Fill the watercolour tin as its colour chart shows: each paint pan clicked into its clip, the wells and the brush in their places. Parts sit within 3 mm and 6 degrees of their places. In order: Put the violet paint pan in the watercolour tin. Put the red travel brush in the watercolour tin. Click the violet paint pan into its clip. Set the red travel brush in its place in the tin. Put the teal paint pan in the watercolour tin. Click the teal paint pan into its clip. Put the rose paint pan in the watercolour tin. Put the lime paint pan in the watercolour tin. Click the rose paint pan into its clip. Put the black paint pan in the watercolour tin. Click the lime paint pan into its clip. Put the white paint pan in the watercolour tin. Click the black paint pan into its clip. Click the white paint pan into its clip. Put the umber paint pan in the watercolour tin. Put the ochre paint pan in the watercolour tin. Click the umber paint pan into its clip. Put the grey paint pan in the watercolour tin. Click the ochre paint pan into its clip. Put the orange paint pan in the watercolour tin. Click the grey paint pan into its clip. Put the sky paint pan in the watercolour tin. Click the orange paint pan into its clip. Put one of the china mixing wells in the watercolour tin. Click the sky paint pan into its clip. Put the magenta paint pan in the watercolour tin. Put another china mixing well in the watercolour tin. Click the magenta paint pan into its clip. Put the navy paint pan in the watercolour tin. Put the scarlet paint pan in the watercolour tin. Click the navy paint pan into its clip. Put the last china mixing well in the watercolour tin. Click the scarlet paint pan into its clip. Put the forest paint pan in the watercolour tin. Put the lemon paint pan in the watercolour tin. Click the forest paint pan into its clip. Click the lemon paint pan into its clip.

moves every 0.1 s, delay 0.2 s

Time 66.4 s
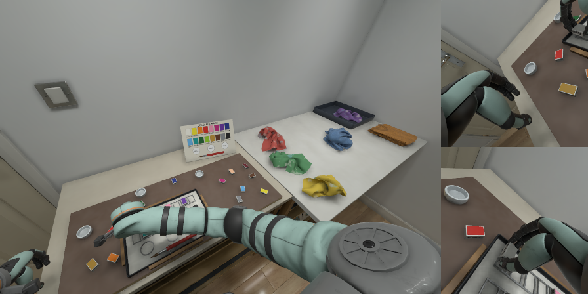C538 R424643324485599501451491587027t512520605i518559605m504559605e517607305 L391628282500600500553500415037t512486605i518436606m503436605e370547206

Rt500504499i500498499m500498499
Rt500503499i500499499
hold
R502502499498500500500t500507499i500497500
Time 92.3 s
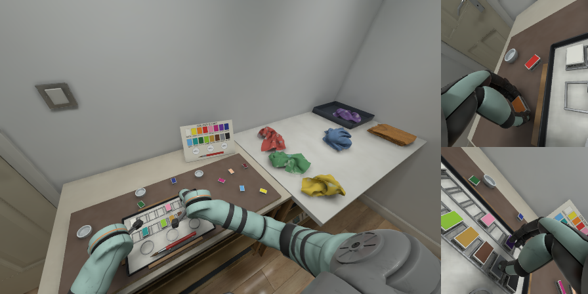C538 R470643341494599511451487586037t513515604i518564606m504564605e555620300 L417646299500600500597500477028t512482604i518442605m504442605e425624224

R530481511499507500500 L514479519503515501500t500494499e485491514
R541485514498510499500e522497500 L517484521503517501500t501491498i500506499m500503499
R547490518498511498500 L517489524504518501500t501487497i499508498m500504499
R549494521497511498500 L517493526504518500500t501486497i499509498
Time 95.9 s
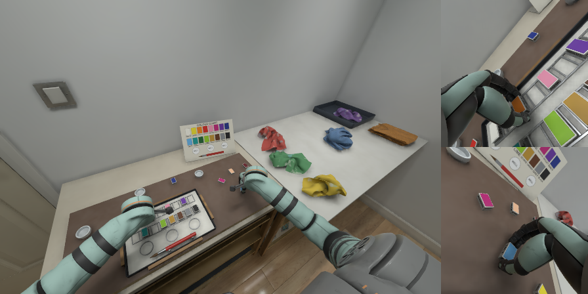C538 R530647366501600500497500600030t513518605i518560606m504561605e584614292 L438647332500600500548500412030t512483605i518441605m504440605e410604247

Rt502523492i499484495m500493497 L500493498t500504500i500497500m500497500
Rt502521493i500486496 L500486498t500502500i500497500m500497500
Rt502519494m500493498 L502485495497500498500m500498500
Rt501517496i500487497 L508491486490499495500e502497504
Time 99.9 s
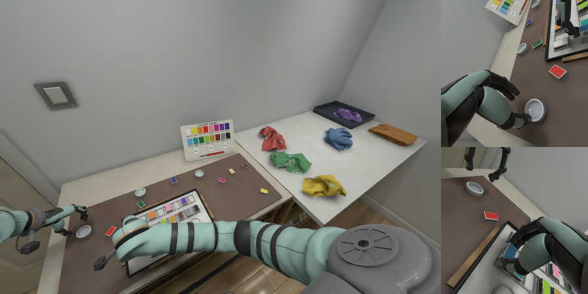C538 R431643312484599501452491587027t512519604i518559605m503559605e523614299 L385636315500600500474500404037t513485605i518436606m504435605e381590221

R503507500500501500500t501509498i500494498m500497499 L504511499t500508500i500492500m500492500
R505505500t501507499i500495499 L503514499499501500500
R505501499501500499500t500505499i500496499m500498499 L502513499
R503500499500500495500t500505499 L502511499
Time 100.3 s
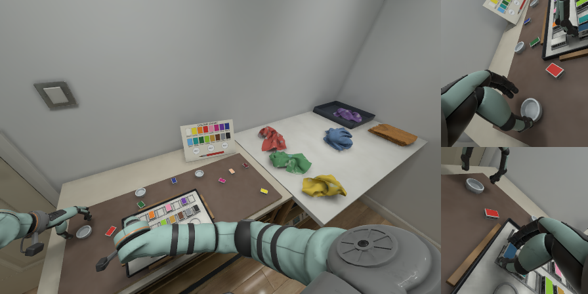C538 R432645312484599501452491587027t513519605i518559605m503559605e524615299 L386641315500600500473500404052t513492605i518428606m504428605e383592221

R501500499499500491500t500505499 L502509499
R499501500499500490500t500506499m500498500 L501507499
R499501500500500491500t500507499i500494499m500497500 L502505500
R501499500500500495500t500509498m500496499
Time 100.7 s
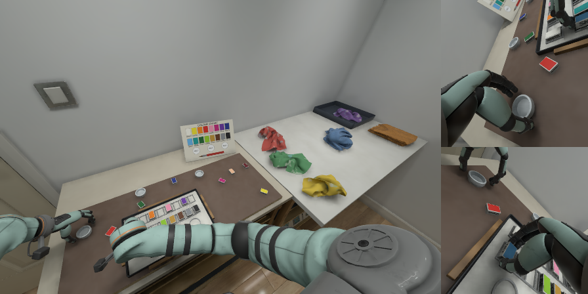C538 R432646312496600500452498587028t513519604i518559605m503559605e520614297 L386646315500600499473500404053t513493605i518427606m504427605e384594222

Ri500494499
Rt500508499 L501498499
Rt500507499i500495499m500497499
Rt500505499i500496499 Lt500497500i500502500m500502500
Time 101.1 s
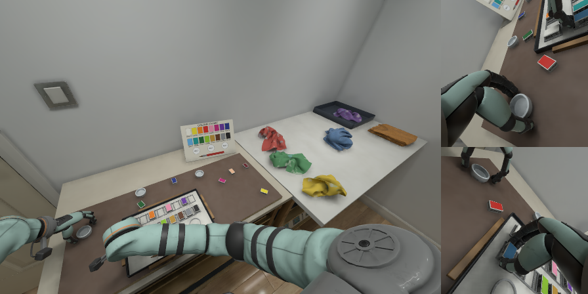C538 R432646312500600500451500587027t513519605i518559606m503559605e518613297 L386647315500600499473500404053t513493605i518427606m504427605e384594222

Rt500502500i500499500m500499500 L502499500t500494500i500504500m500505500
R502500500t500500499i500501500m500501500 L502500500i500504500
Rt500499500i500501500 Lt500495500i500505500m500505500
Rt500498500i500502500m500502500 Lt500496500i500505500m500505500
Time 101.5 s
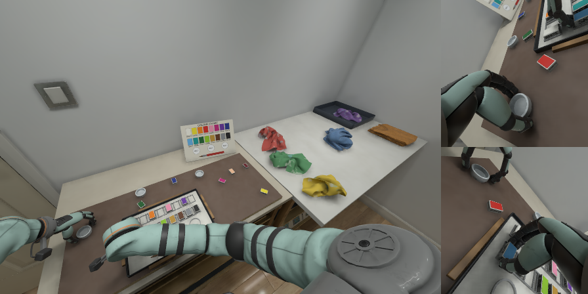C538 R432646312500600500451500587029t513518605i518559606m503560605e518613297 L387647315500600500473500404046t513489605i518431606m504431605e385594222

R501498500t500498500i500503500m500503500 Lt500499500i500501500m500501500
R501497500t500497500i500504500m500504500 Lt500490498i500506499m500503499
R501490499 Lt501482496i500511498m500506498
R500484500501500500500m500501500 Lt501481496i500512498
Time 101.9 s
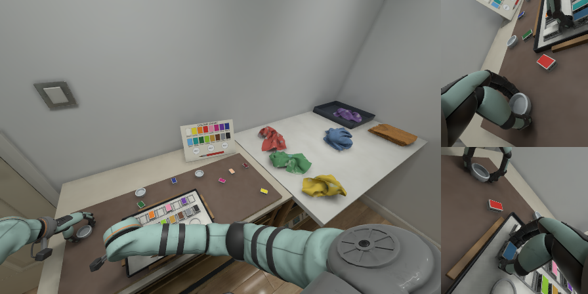C538 R432646312500600500451500587034t513516604i518563606m503563605e518613297 L386647315500600499473500404039t513486604i518435605m504434605e384595222

R497487508506499504500 Lt501487498i499509499
R493494515511499507500i499500500e503492515 Lt501489498m500506499
R495503512509500505500 Lt501491499i499507499m500504500
R499511505 Lt501493499i500505499
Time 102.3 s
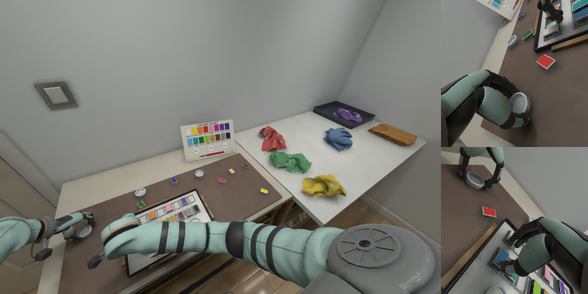C538 R430642316495599509451490587037t513515604i518564606m503564605e518611300 L386647315500600500473500404036t513484604i518436605m503435605e385595222

R501509501 Lt500495500i500504500m500503500
Lt500496500i500502500m500502500
R501499501 Lt500497500
R502489503501499500500 Li500501500m500501500
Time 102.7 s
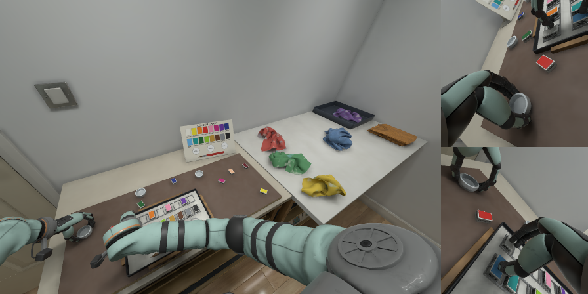C538 R429643318494599511451487586036t513515604i517564606m503564605e517611301 L386647316500600500473500404037t513485605i518436605m503435605e384595223

R513483510500497501500 Lt500498500
R527482518499494500500e527498521 L502497499
R536486525499492499500e537495527 L509489498i500501500
R541491530499491499500e543493527 L518480499
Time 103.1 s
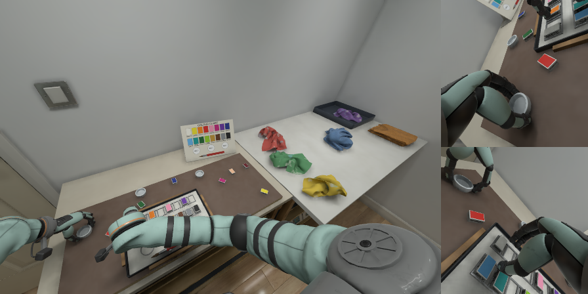C538 R437637323493599510446488583037t513514604i517564606m503564605e524611304 L387646315500600499473499404038t513486605i518435606m503435606e385594222

R542494531498491499500e547490526 L531478500501500500500t499498500
R542495532498491498500 L543481499502500500500
R542496532498491498500 L550485499502500499500
R543496532498490499500 L552489499502500499500
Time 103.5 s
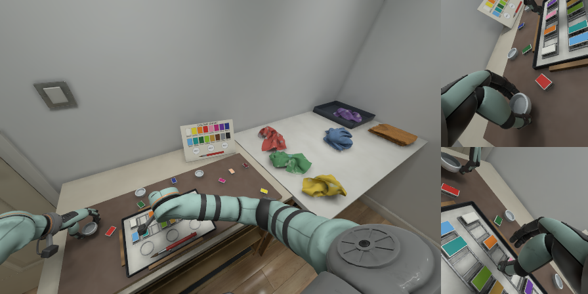C538 R455635337494600507434491575037t513514604i517564606m503564605e544607315 L402638315500600502473501404038t512486605i518435606m503435606e383593220

R543496532498490499500 L552493499502500499500
R542497532498491498500 L553495499502500499500i500500499
R541498531498491498500 L553497499502500499500
R541498532499491498500 L552499499t501498500
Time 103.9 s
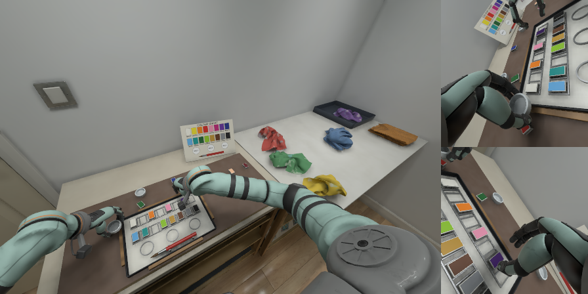C538 R473634351495600504424494564037t513514604i517564606m503564605e564598321 L425636315501600505473505404038t512486605i518435605m503435606e387598223

R542498532499491498500 L552501498502500499500e525520513
R542499531498491498500 L552502498
R541500531499491498500 L551505498502500499500t500499499
R540500531499491498500 L548508499
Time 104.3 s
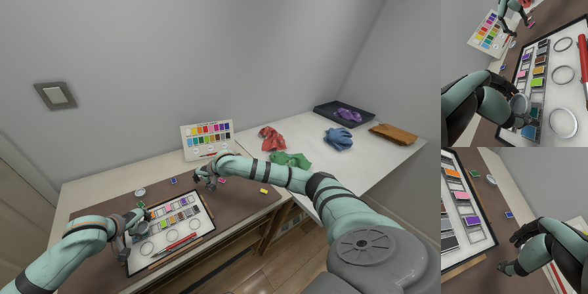C538 R489634363498600501416497554037t513514604i517564606m503564605e578587323 L445637315502600507474507404039t513486605i518435605m503435606e397607229

R536501527499492498500 L538511499502500500500i500501501
R530502523500493499500 L526512498t500494499i500503500
R518501513500495499500 L513508498m500502499
hold
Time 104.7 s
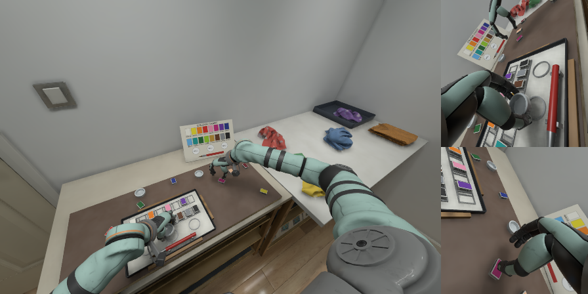C538 R505636376499600500410499543037t513514604i517564606m503564605e584581322 L462642315502600509474509404038t513486604i518435605m503435606e408613232

R500498499 Lt500494500i500503500
hold
hold
hold
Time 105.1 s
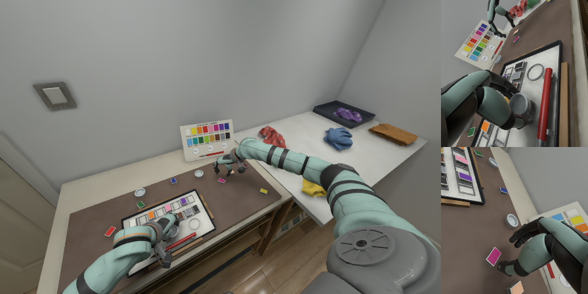C538 R507636377500600500409500542037t513514604i517564606m503564605e584581322 L463643315502600509474509404037t513485605i518435605m503435605e409614232

R499499498 L499498499t500496500i500502500
hold
L498499498t500497500
R499498498 Lt500498499i499501500m501501500
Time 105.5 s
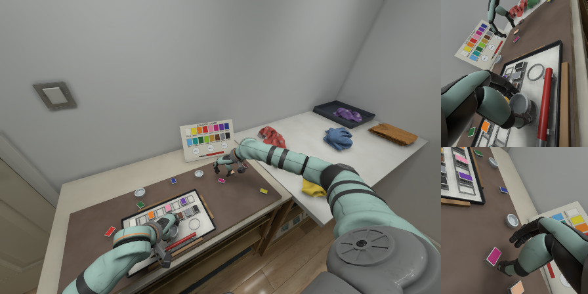C538 R507636377500600500409500542037t513514604i517564606m503564605e584581322 L463643315502600509474509404037t513485605i518435605m503435605e409614232

hold
L500498499t500498499
R500501498t500498500i500502500m500502500 L500500499500500499500t500497500m500501500
R499508497 L499505498500500498500t500495500i500503500m500502500
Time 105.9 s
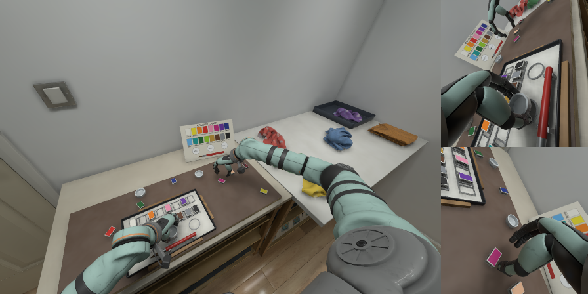C538 R507636377500600500409500542037t513514604i517564606m503564605e584581322 L462643315502600509474509404038t513486604i517435606m504435605e409614232

R498513497m500502500 L498506497500501498500t500494499i500504499
R499514497 L499503496m500503499
R499513497 L499501496498500500500t500496499i500503499
R499511498 L500500498495500501500i500502500
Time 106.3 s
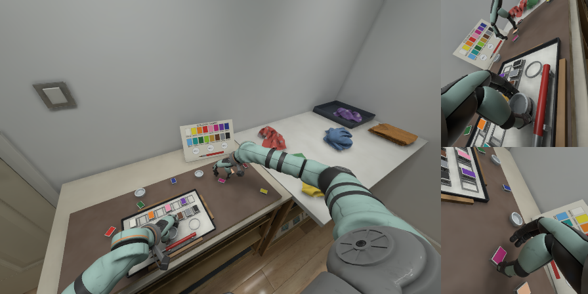C538 R506642376500600500409500542041t513513604i517566606m503566605e583584322 L462645314504600509473510404037t513485604i517436605m504435605e408614230

R500508498 L500500500494500501500t500495500m500502500
R500506498 L500500501495500501500t500493500i500503500
R499504498 L500499500496500501500
L500499499498500501500t500495499
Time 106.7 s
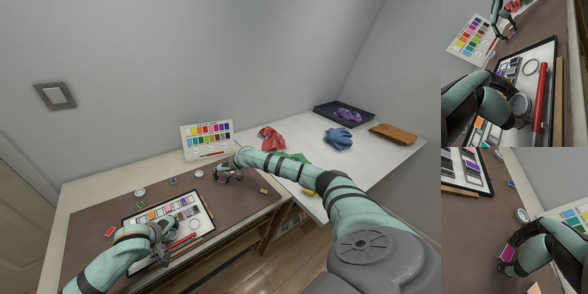C538 R506646376500600500409500542041t513513604i517566606m503566605e582587321 L462646314503600501473502404037t513485605i517436605m504435605e409613233

R500498499 Lt500496499
Lt500497500i500502500
Lt500497500m500502500
Lt500498500i500501500m500501500
Rt500503500i500497500m500498500
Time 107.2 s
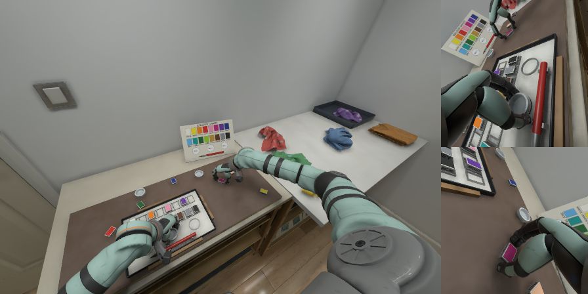C538 R506647376500600500409500542041t513513604i517566606m503566605e581587321 L462646314502600499473500404038t512486605i518435605m504435606e409612234

R500499499t500505500i500494500m500495500 Lt500499500
R500500499t500505500m500495500 L500500499t500501500i500499500m500499500
R499500498t500505500i500495500m500495500
Rt500502500m500499500 Lt500502500i500498500m500498500
Rt501510498i500492498m500497499 L499498499t500503500i500497500m500497500
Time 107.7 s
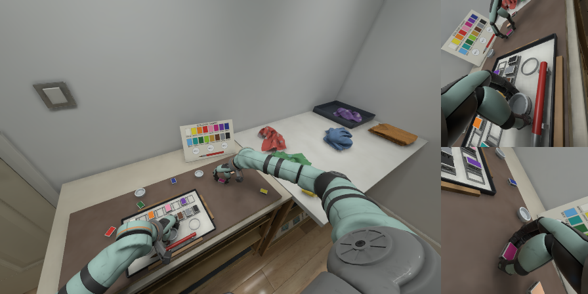C538 R506647376500600500409500542031t513517605i517560606m503561605e581587321 L462647314502600499473500404040t512487605i518435605m504435606e409613234

R500497499t502520495i500487496m500494498 L499496499t500504500i500496500m500496500
R496489496501502500500t502523493i500485495m500493498 L500490499
R490480492500503500500t502520494i500487496 L499484499
R480477485499507501500t501518495i499487497 L490479507
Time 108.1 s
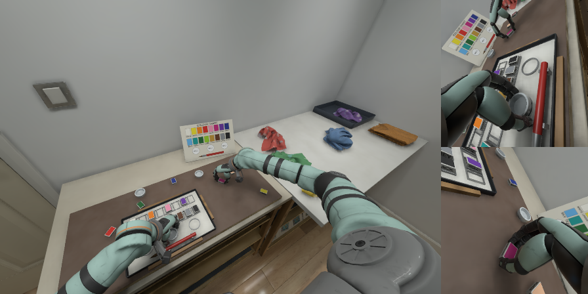C538 R505646375500600500410500543026t513520604i518558605m503559605e582587321 L462645314502600499473500404047t512490605i518431605m504431606e409612235

R469479478499512503500t501516496i499489497 L479478518
R464484474499513503500t501513497i499490498m500495499 L471483527
R461489473499514503500t501511497i500492498m501497499 L466488532
R461493473499514504500t501508498i500493498 L463491534501500501500
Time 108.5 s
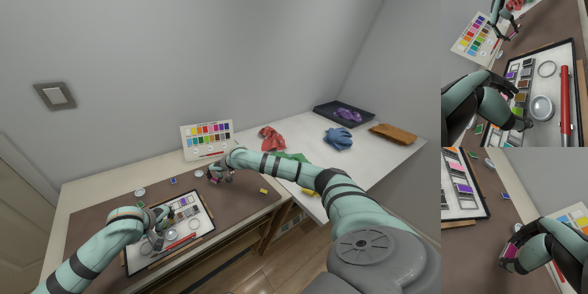C538 R493638367497600499417498556026t513520604i518558605m503559605e579586322 L454637322502600499473500404048t512491605i518431605m504431606e405606240

R461495472499514504500t501507499i500494499m500498500 L462493534
R461498471499514504500 L462495534
R461501471499514504500t501510498i499494499 L463496534501500501500
R462504472500514504500t501509498m500497499 L463497535
